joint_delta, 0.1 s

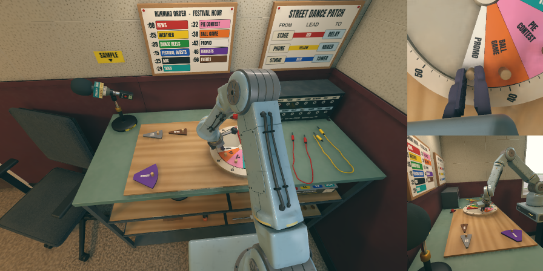R joints -5 43 12 109 132 -46 143, 572 32 56, 18 -40 -90, -92 -40 0, 12. Torso joints 561. Camera 21 177 702, 71 -7 -71, -9 -100 0

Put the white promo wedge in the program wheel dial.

R500501499500499501501510
